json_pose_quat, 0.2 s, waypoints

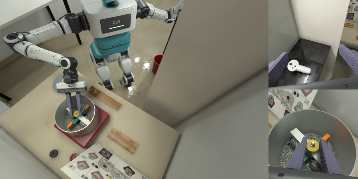R 545 -409 966, 69 -26 -67, -35 -94 1, 30. L 393 392 1137, 72 -46 -52, -50 -86 6, 128. Base. Camera 854 -281 1627, -40 29 -87, 45 89 8
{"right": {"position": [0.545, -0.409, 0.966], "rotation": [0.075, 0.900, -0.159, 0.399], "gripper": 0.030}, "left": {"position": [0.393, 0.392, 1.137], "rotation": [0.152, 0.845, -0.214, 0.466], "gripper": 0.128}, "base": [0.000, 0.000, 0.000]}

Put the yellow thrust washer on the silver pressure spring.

{"right": {"position": [0.546, -0.409, 0.965], "rotation": [0.070, 0.899, -0.161, 0.400], "gripper": 0.040}, "left": {"position": [0.394, 0.392, 1.136]}}
